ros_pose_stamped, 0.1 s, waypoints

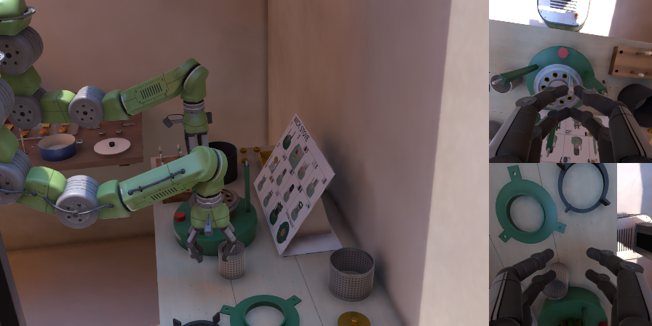R 542 -223 158, 0 0 -100, -99 13 0, 46, tips 18 -31 147, 18 31 147, -18 31 146, -18 -31 146. L 541 119 253, 0 1 -100, -11 99 1, 5, tips 18 11 146, 18 -10 146, -18 -6 144, -18 6 144. Base. Camera 458 -1354 1034, 13 87 -48, 99 -16 -2
right_pose: {position: {x: 0.5419, y: -0.2228, z: 0.1583}, orientation: {x: 0.661, y: -0.750, z: 0.001, w: 0.002}}
right_gripper: {position: 0.0464}
right_thumb: {thumb_x: 0.0181, thumb_y: -0.0312, thumb_z: 0.1466}
right_index: {index_x: 0.0184, index_y: 0.0312, index_z: 0.1466}
right_middle: {middle_x: -0.0184, middle_y: 0.0306, middle_z: 0.1464}
right_ring: {ring_x: -0.0184, ring_y: -0.0307, ring_z: 0.1464}
left_pose: {position: {x: 0.5414, y: 0.1185, z: 0.2535}, orientation: {x: 0.055, y: -0.998, z: -0.004, w: 0.000}}
left_gripper: {position: 0.0048}
left_thumb: {thumb_x: 0.0184, thumb_y: 0.0108, thumb_z: 0.1458}
left_index: {index_x: 0.0184, index_y: -0.0100, index_z: 0.1460}
left_middle: {middle_x: -0.0184, middle_y: -0.0058, middle_z: 0.1442}
left_ring: {ring_x: -0.0184, ring_y: 0.0058, ring_z: 0.1442}
base: {forward: 0.0000, left: 0.0000, turn_left: 0.000}

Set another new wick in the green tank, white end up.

right_pose: {position: {x: 0.5412, y: -0.2227, z: 0.1591}, orientation: {x: 0.661, y: -0.750, z: 0.002, w: 0.002}}
right_gripper: {position: 0.0461}
right_thumb: {thumb_x: 0.0181, thumb_y: -0.0321, thumb_z: 0.1466}
right_index: {index_x: 0.0184, index_y: 0.0309, index_z: 0.1471}
right_middle: {middle_x: -0.0184, middle_y: 0.0310, middle_z: 0.1464}
right_ring: {ring_x: -0.0184, ring_y: -0.0305, ring_z: 0.1465}
left_pose: {position: {x: 0.5690, y: 0.0604, z: 0.2252}, orientation: {x: 0.052, y: -0.999, z: -0.001, w: -0.004}}
left_gripper: {position: 0.0000}
left_thumb: {thumb_x: 0.0184, thumb_y: 0.0024, thumb_z: 0.1424}
left_index: {index_x: 0.0184, index_y: 0.0028, index_z: 0.1399}
left_middle: {middle_x: -0.0184, middle_y: 0.0032, middle_z: 0.1402}
left_ring: {ring_x: -0.0184, ring_y: -0.0033, ring_z: 0.1402}
base: {forward: 0.0000, left: 0.0003, turn_left: 0.000}
